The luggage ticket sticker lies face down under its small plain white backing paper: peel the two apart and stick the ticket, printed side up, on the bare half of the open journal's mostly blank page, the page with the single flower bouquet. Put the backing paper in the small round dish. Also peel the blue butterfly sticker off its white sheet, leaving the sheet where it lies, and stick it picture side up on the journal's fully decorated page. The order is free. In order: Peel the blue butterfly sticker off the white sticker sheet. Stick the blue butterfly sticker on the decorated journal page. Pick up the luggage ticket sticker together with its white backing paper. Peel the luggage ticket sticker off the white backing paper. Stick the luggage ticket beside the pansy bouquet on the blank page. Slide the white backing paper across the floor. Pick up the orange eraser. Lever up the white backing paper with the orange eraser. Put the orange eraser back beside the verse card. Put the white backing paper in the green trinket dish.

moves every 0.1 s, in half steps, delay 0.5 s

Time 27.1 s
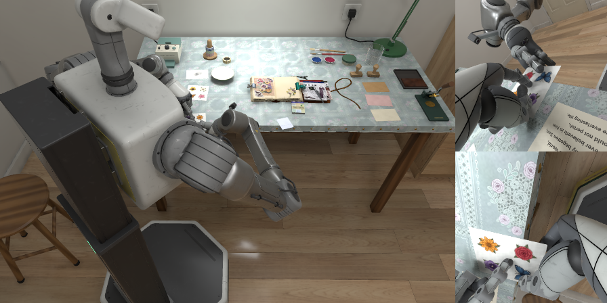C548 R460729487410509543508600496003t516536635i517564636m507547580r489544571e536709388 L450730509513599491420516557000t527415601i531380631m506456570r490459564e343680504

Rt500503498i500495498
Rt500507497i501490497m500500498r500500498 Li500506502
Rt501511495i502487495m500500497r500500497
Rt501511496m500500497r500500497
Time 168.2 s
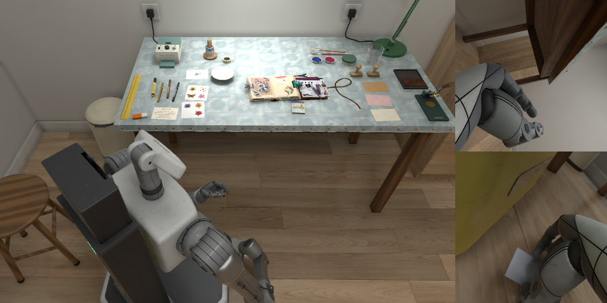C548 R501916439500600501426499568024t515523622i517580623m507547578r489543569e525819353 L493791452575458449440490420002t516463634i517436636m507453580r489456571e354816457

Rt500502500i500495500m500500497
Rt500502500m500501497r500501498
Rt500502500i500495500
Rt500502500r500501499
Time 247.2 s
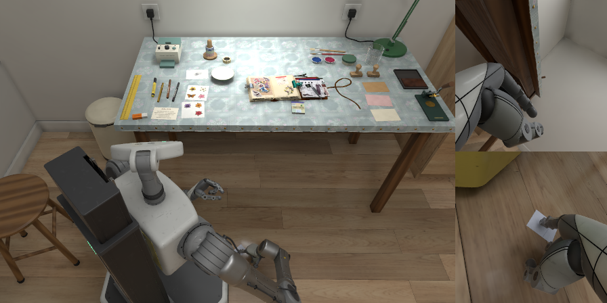C548 R529913426515597483434522572024t521557622i529648613m506547580r489544571e546812348 L488787447586489449458544420002t516463634i517436636m507453580r489456571e350820456

R527498518i501501499
R529498518
R529498520i501501499
R530498522
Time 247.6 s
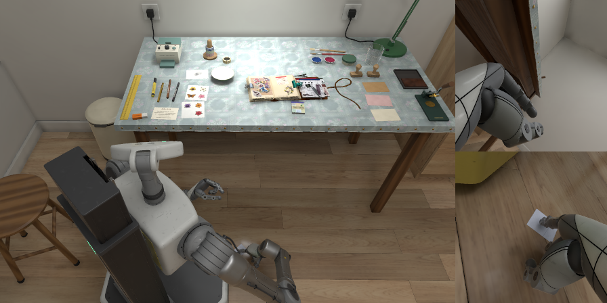C548 R531913427514598483434522572024t521557622i529649612m506547580r489544571e546812349 L488787447586489449459544420002t516463634i517436636m507453580r489456571e350820456

R531498520
R529500520
R529498520
R529498520
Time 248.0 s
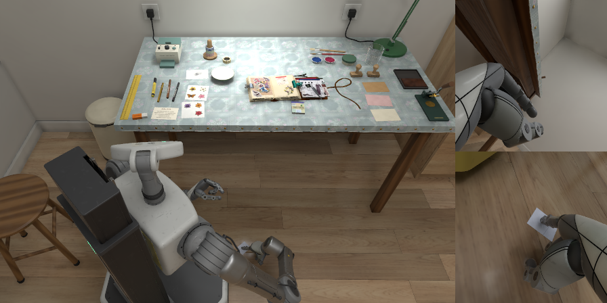C548 R536913431514598483434522572025t521557622i530650610m506547580r489544571e547812353 L488787447586489449459544420002t516463634i517436636m507453580r489456571e350820456

R531498520
R531498520
R529498520
R529500520
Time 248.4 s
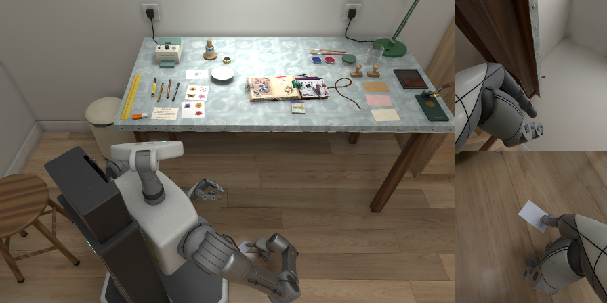C548 R542914435514598483434522572026t521557622i531651610m506547580r489544571e547812358 L488787447586489449459544420002t516463634i517436636m507453580r489456571e350820456

R529498520
R528496522
R531498520
R531498520
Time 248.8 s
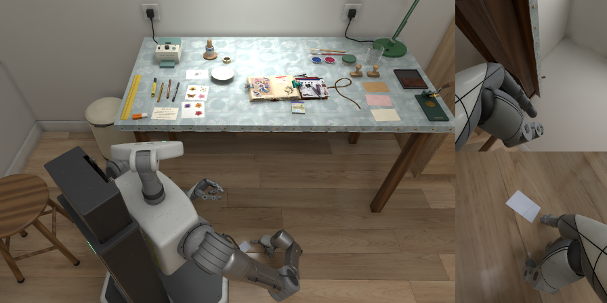C548 R548913440514598483434522572026t521557622i531651610m506547580r489544571e548812364 L488787447586489449459544420002t516463634i517436636m507453580r489456571e350820456

R529498520
R529498520
R529498520500500498500
R525498516
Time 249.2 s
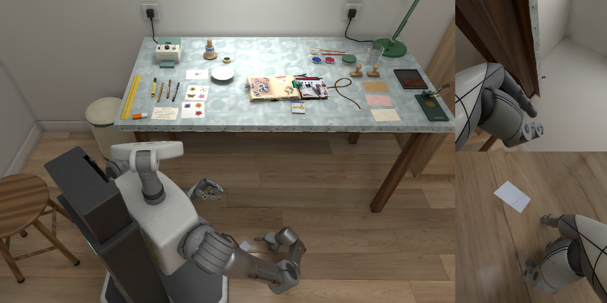C548 R554913444514598483434522572026t521557622i531651609m506547580r489544571e547811369 L488787447586489449459544420002t516463634i517436636m507453580r489456571e350820456

R519498513
R511498509
hold
hold
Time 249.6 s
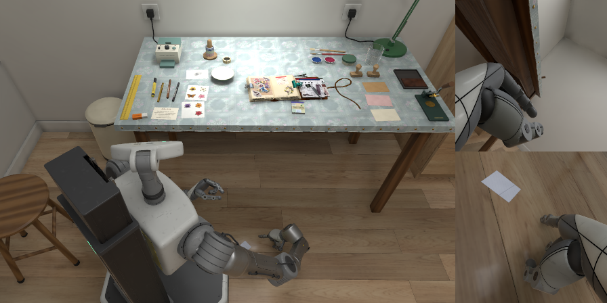C548 R560913448514598483434522572026t521557622i531651609m506547580r489544571e547810377 L488787447586489449459544420002t516463634i517436636m507453580r489456571e350820456

hold
R498490498
R494484498502502500500
R484482493506504504500
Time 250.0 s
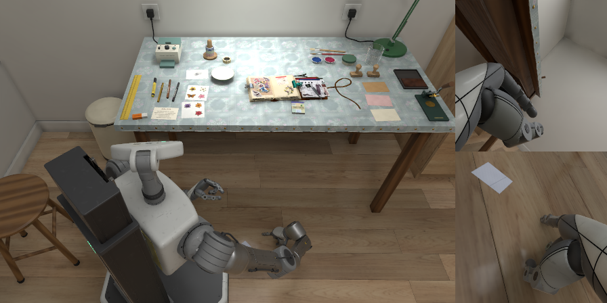C548 R565913451515597483434522572026t521557622i531651609m506547580r489544571e546809383 L488787447586489449459544420002t516463634i517436636m507453580r489456571e350820456

R471486486512508507500
R458492477517514509500
R446498472521518512500
R440504470523518514500
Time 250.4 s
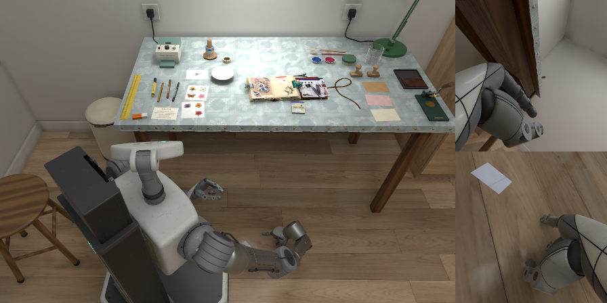C548 R564912451515597483434523572026t521557622i531651609m506547580r489544571e547809382 L488787447586489449459544420002t516463634i517436636m507453580r489456571e350820456

R438504472525518514500
R438506470525520514500
R440506470523520514500
R438506470523520514500
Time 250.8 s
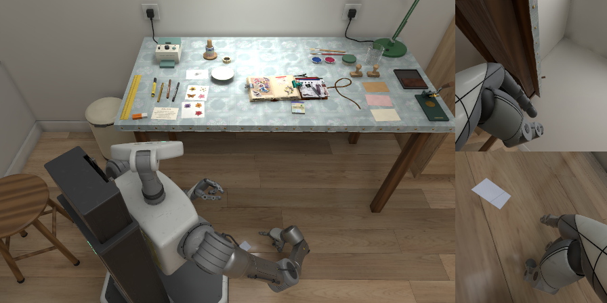C548 R558910448509599491439513578026t521557622i531651609m506547580r489544571e547811370 L488787447586489449458544420002t516463634i517436636m507453580r489456571e350820456

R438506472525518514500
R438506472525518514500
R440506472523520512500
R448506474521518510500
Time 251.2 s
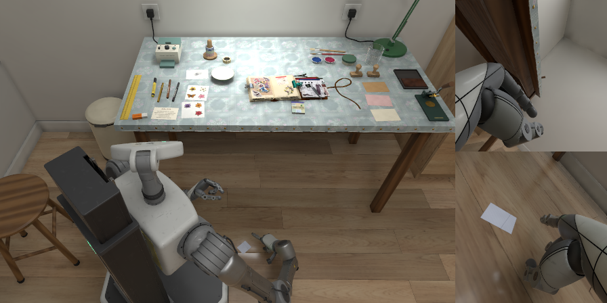C548 R544911443499600507450494586026t521557622i531651609m506547580r489544571e539818353 L488787447586489449458544420002t516463634i517436636m507453580r489456571e350820456

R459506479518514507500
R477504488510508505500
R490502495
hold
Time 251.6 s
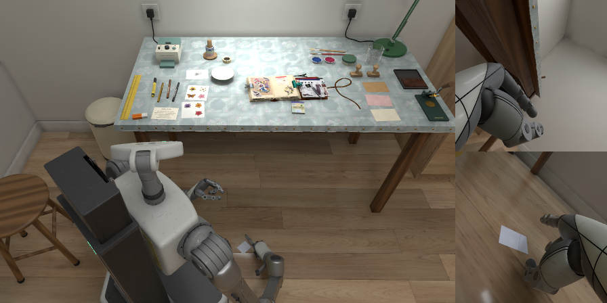C548 R532912437491597524463475589026t521557622i531651609m506547580r489544571e523825339 L488787447586489449458544420002t516463634i517436636m507453580r489456571e350820456

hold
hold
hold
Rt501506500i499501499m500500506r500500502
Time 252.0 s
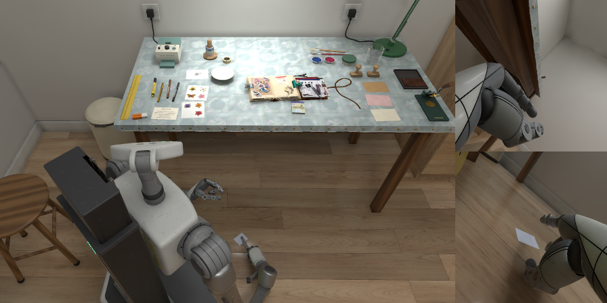C548 R525913434489593534472464589026t521557622i531651609m506547580r489544571e509829333 L488787447586489449458544420002t516463634i517436636m507453580r489456571e350820456

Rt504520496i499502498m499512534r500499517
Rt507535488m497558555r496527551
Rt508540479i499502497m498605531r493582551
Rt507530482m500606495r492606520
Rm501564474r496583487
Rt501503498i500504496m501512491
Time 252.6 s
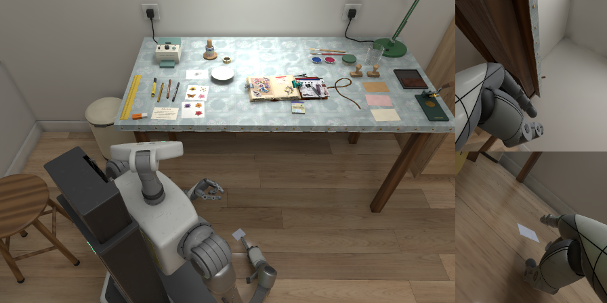C548 R525913434489594534472465589025t521558623i530651609m506547581r489543571e509829333 L488787447586489449458544420002t516463634i517436636m507453580r489456571e350820456

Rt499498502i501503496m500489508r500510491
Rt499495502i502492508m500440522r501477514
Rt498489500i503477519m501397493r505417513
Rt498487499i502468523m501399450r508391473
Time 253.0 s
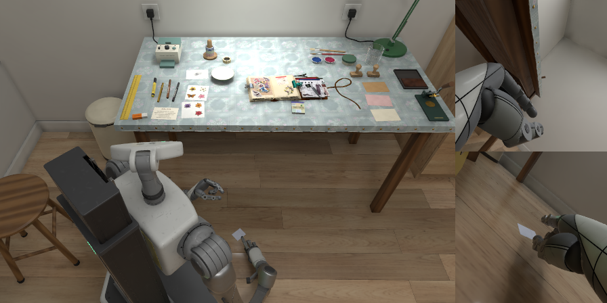C548 R525913434489594534472465589033t529599606i529652609m504644628r482616630e509829333 L488787447586489449458544420002t516463634i517436636m507453580r489456571e350820456

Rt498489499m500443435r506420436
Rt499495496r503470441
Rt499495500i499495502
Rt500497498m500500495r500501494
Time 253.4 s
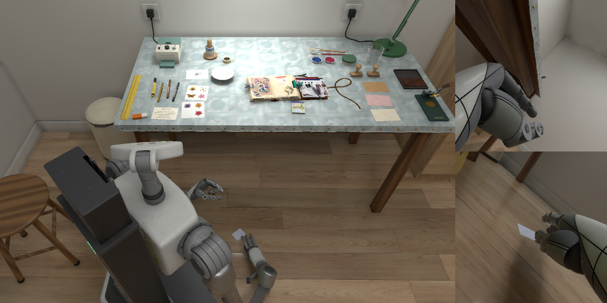C548 R525913434489594534472465589030t530601604i530653608m505643628r482648614e509829333 L488787447586489449458544420002t516463634i517436636m507453580r489456571e350820456

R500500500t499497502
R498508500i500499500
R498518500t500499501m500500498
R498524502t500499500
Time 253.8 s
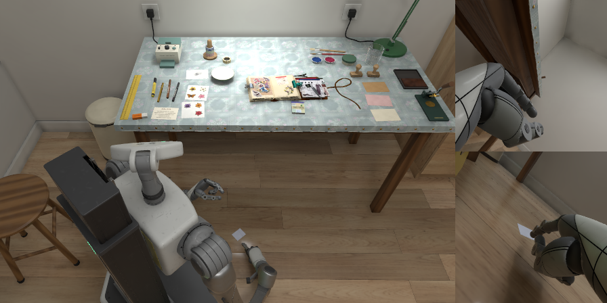C548 R525913434489594534472465589000t528589602i532621630m505543575r489540570e509829333 L488787447586489449458544420002t516463634i517436636m507453580r489456571e350820456

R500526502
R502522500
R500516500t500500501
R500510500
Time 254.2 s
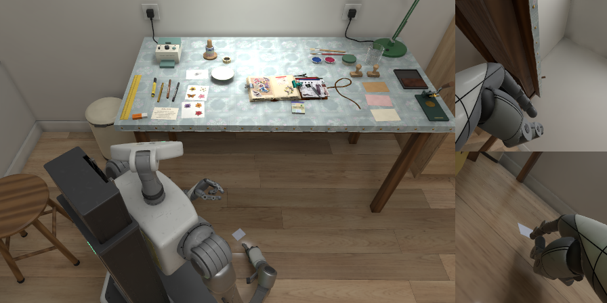C548 R525914434489594534472465589000t527586602i531619631m505543571r489541564e508829334 L488787447586489449459544420002t516463634i517436636m507453580r489456571e350820456

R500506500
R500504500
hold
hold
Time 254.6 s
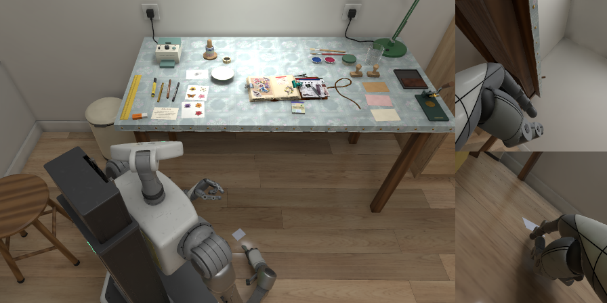C548 R524919434489593534472464589000t527585601i531618631m505543570r489541564e507830338 L488787447586489449458544420002t516463634i517436636m507453580r489456571e350820456

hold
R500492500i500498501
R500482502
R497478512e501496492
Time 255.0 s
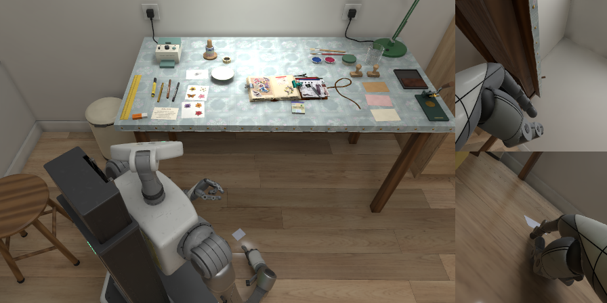C548 R524921434489593534472464589000t527585602i531620631m505544570r489541564e506831339 L488787447586489449458544420002t516463634i517436636m507453580r489456571e350820456

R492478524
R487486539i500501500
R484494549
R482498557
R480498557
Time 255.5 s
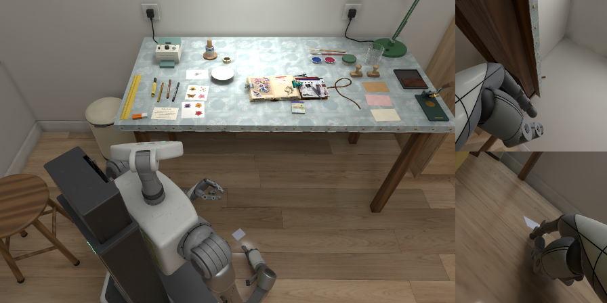C548 R524919434489593534472464589000t527585602i531618631m505544570r489541564e506830338 L488787447586489449459544420002t516463634i517436636m507453580r489456571e350820456

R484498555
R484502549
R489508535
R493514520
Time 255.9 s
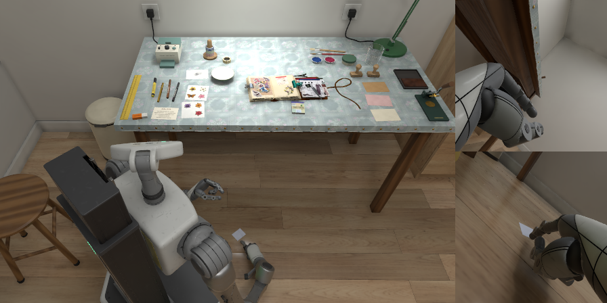C548 R522917441489594534472465589000t527585602i531619631m505544570r489541564e507831341 L488787447586489449459544420002t516463634i517436636m507453580r489456571e350820456

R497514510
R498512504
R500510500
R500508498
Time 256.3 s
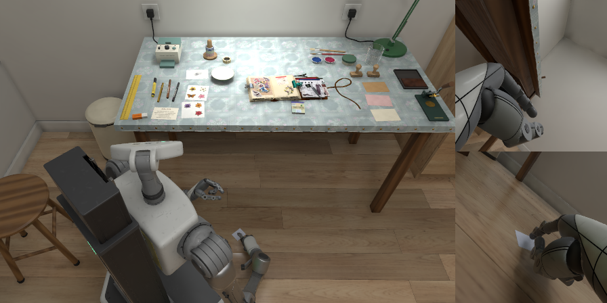C548 R519917453489594534472465589000t527585602i531619631m505544570r489541564e507832350 L488787447586489449459544420002t516463634i517436636m507453580r489456571e350820456

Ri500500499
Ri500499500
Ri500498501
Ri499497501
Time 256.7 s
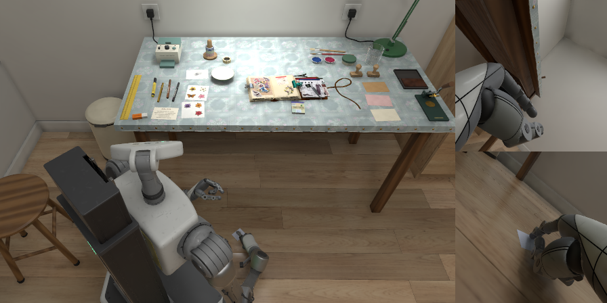C548 R517920456489593534472465589000t527586602i531619631m505544570r489541564e505833355 L488787447586489449459544420002t516463634i517436636m507453580r489456571e350820456

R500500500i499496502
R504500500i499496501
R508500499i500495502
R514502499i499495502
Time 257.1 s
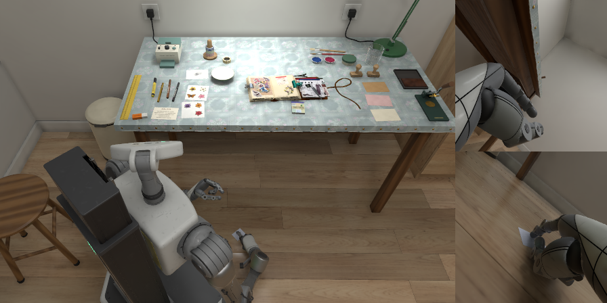C548 R517921455489593534472464589000t527586602i532621630m505544570r489541564e505833356 L488787447586489449459544420002t516463634i517436636m507453580r489456571e350820456

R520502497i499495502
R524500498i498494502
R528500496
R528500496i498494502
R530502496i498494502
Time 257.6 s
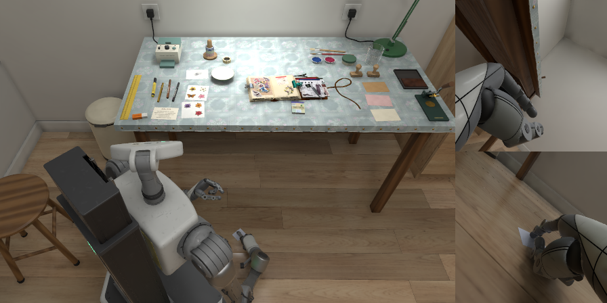C548 R518921455489593534472464589000t527586602i532621630m505544570r489541564e505833356 L488787447586489449459544420002t516463634i517436636m507453580r489456571e350820456

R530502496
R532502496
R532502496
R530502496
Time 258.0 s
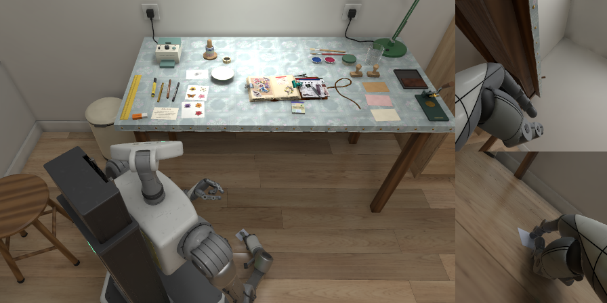C548 R523921455489593534472464589000t527586602i532620630m505544570r489541564e508832357 L488787447586489449459544420002t516463634i517436636m507453580r489456571e350820456

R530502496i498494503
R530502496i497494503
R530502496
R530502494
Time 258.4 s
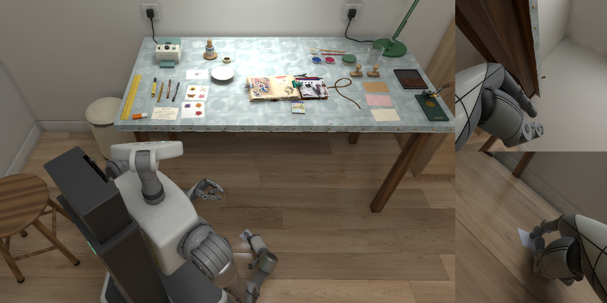C548 R529921454489593535472464589000t527586602i532619631m505544570r489541564e511831359 L488787447586489449459544420002t516463634i517436636m507453580r489456571e350820456

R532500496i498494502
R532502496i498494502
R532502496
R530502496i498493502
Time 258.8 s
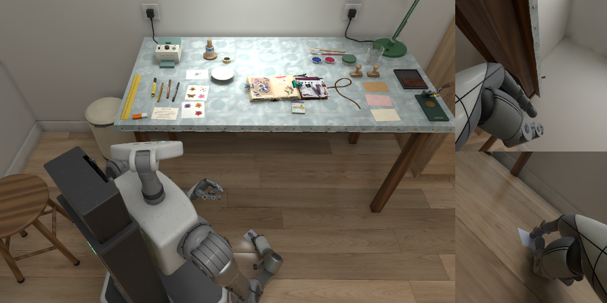C548 R535921454489593535472464589000t527586602i531620631m505544570r489541564e514830361 L488787447586489449459544420002t516463634i517436636m507453580r489456571e350820456

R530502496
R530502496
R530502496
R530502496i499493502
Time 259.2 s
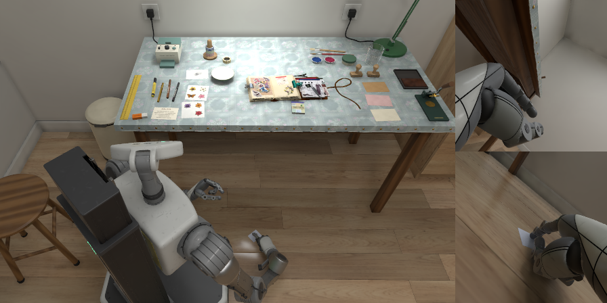C548 R540921453489593535472464589000t527586602i531620631m505544570r489541564e517829363 L488787447586489449459544420002t516463634i517436636m507453580r489456571e350820456

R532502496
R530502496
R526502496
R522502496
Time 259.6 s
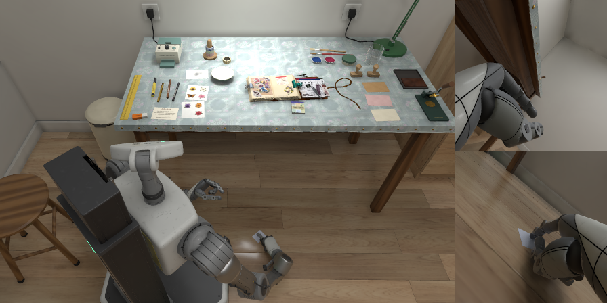C548 R546921453489593535472463589000t527586602i531619631m505544570r489541564e520828367 L488787447586489449459544420002t516463634i517436636m507453580r489456571e350820456

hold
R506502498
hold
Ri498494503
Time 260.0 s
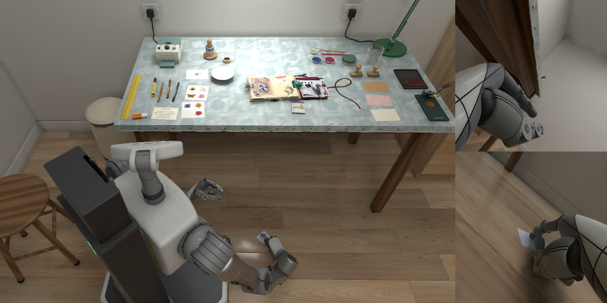C548 R552921452488593535472463589000t527586602i531618631m505544570r489541564e524826371 L488787447586489449459544420002t516463634i517436636m507453580r489456571e350820456

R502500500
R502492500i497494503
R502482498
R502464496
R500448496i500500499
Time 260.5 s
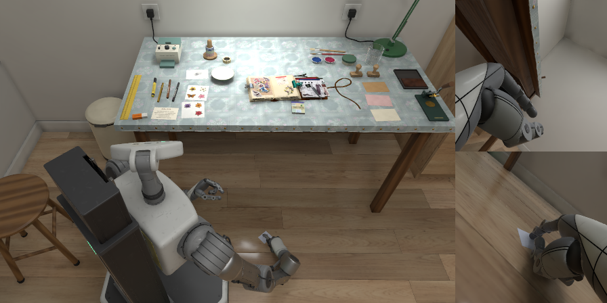C548 R554921452489593535472464589000t527586602i532618631m505544570r489541564e525825373 L488787447586489449459544420002t516463634i517436636m507453580r489456571e350820456

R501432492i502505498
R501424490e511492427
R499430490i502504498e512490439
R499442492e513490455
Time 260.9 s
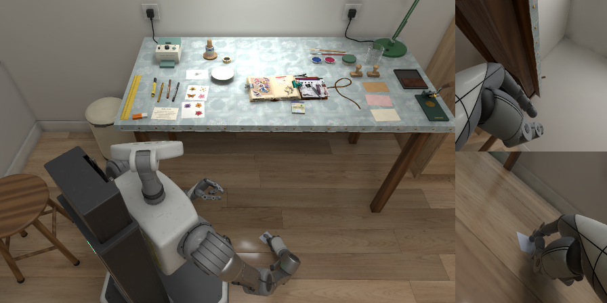C548 R554918452489593534472465589000t527585602i529613634m505544570r489541564e525825370 L488787447586489449458544420002t516463634i517436636m507453580r489456571e350820456

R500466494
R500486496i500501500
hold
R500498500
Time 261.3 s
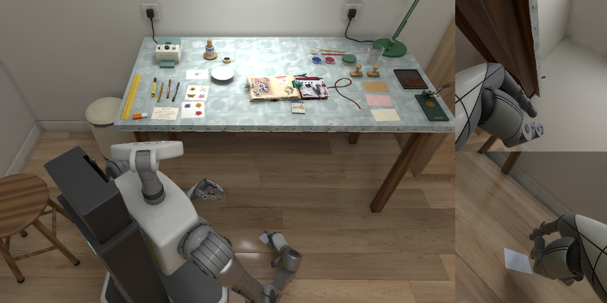C548 R554904450490594533472465590000t527586602i531617632m505544570r489541564e528824354 L488787447586489449458544420002t516463634i517436636m507453580r489456571e350820456

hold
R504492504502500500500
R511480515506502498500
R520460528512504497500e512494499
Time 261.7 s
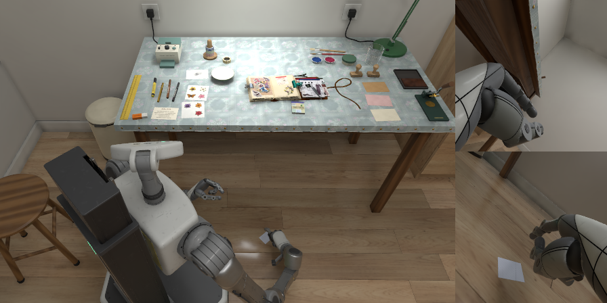C548 R554899449489594534472465589000t527586602i531619631m505544570r489541564e530823347 L488787447586489449458544420002t516463634i517436636m507453580r489456571e350820456

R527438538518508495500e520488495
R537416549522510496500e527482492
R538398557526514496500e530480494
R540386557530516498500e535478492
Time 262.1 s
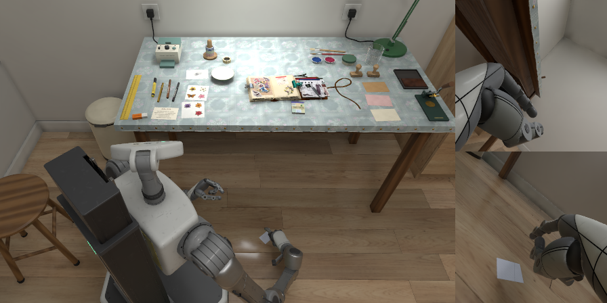C548 R555898450489593535472464589000t527586602i531619631m505544570r489541564e530823347 L488787447586489449458544420002t516463634i517436636m507453580r489456571e350820456

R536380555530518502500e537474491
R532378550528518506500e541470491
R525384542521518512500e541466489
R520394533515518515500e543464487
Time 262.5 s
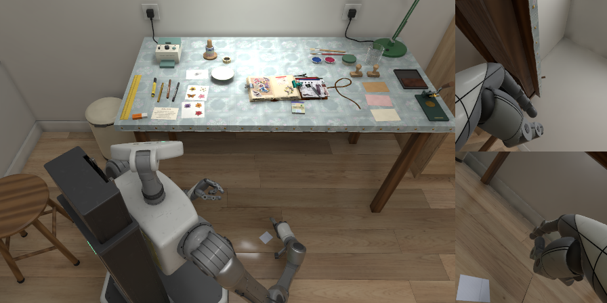C548 R561884459494588547477453585000t527586602i531619631m505544570r489541564e533821347 L488787447586489449459544420002t516463634i517436636m507453580r489456571e350820456

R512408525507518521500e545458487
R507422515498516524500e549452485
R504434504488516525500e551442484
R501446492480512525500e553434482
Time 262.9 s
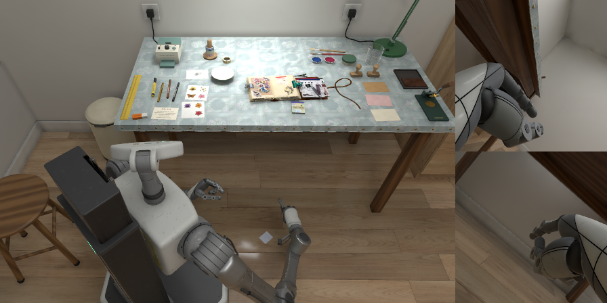C548 R569859471499577563488437577000t527586602i531619631m505544570r489541564e542815345 L488787447586489449459544420002t516463634i517436636m507453580r489456571e350820456

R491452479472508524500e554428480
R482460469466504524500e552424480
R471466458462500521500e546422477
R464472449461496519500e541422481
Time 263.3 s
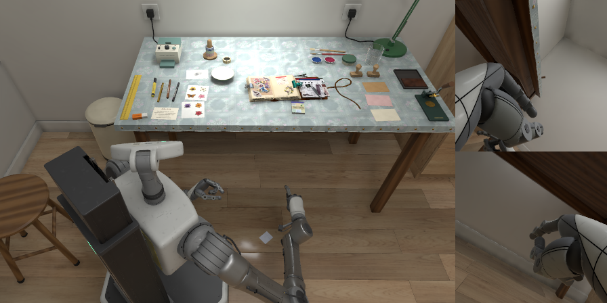C548 R571841475494576565508435576000t527586602i531619631m505544570r489541564e552805342 L488787447586489449459544420002t516463634i517436636m507453580r489456571e350820456

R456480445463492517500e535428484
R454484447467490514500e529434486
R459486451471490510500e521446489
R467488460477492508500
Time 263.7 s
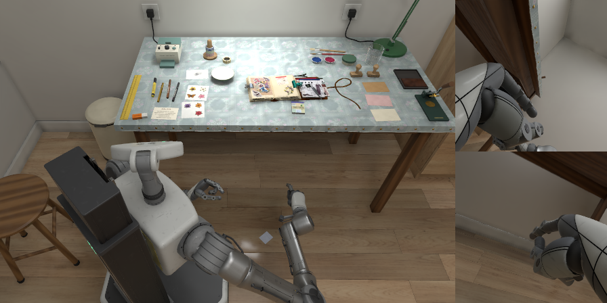C548 R568833470483586549522455586000t527586602i531619631m505544570r489541564e563791338 L488787447586489449459544420002t516463634i517436636m507453580r489456571e350820456

R478492472483494507500
R491496487
hold
R500498500
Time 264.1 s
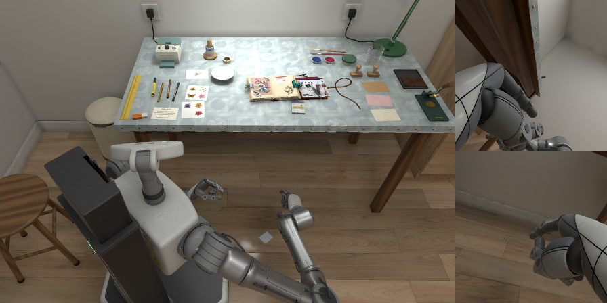C548 R559830458472592526521479596000t527586602i531619631m505544570r489541564e569778334 L488787447586489449459544420002t516463634i517436636m507453580r489456571e350820456

hold
hold
Rt499498502i499500500
Rt496485515i495498501m501500501
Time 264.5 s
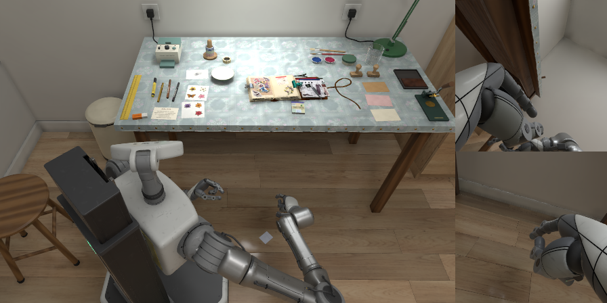C548 R555829452468593516518489598000t527586602i531619631m505544570r489541564e571771332 L488787447586489449459544420002t516463634i517436636m507453580r489456571e350820456

Rt489454532i490496502m501501504r500501502
Rt485425531i489494503m501503507r500501505
Rt486427518i491495502r500502506
Rt491446501i495497501m501502506
Rt496472496m500501504r500502503
Rt498487497r500501502
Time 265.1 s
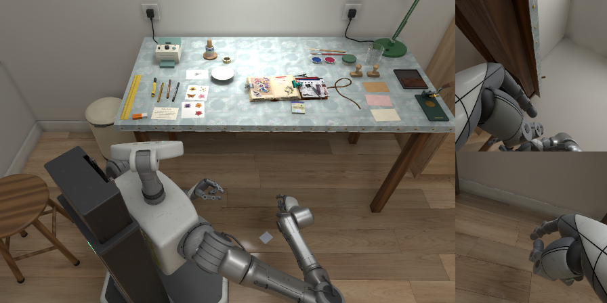C548 R555829452468593516518489598000t525579610i528618632m506543570r489541564e571771332 L488787447586489449458544420002t516463634i517436636m507453580r489456571e350820456

hold
hold
hold
hold
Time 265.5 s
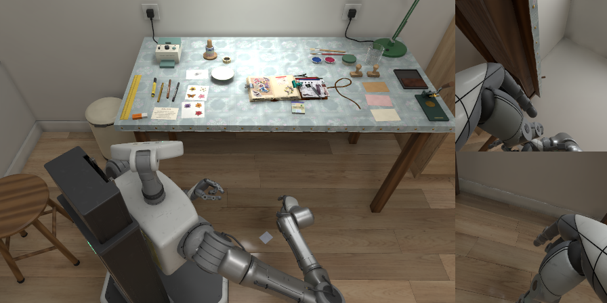C548 R555829452468593516518489598065t510498635i517613634m507546578r489543570e571771332 L488787447586489449458544420002t516463634i517436636m507453580r489456571e350820456

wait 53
R498466502500498500500t501505501i500491502
R498432502502496500500t501509501i499488502
R500402502504496498500t502511500i500486501
R500390502504494498500t502510500i500488500
R500374502506492500500t502509500i500490500
R500360504506492500500t502510500i500491500
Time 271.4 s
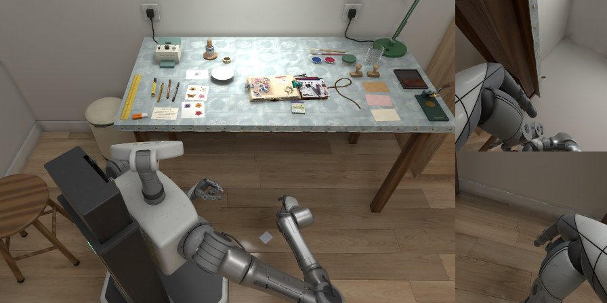C548 R555828452468593516518489598073t509490633i517612634m506547580r489544571e571771332 L488787447586489449458544420002t516463634i517436636m507453580r489456571e350820456

R498354504506492500500t502511500i500490500
R498354504506492500500t502511500i500489500
R500356502506492500500t502510500i500496500
R500356502506492500500t501508500i499496500
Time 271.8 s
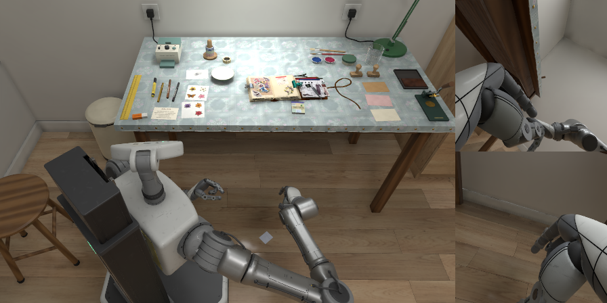C548 R555808453468593518514486598052t511503634i517595636m506547580r489544571e575760332 L488787447586489449459544420002t516463634i517436636m507453580r489456571e350820456

R500354504506492500500t500501500i500495499
R498354506504492500500t500512498i502480496m500500498r500500498
R493356510502490500500t500498500i500498500m501500500r501500500
R489360513502490500500t500501501m500500501r500500501
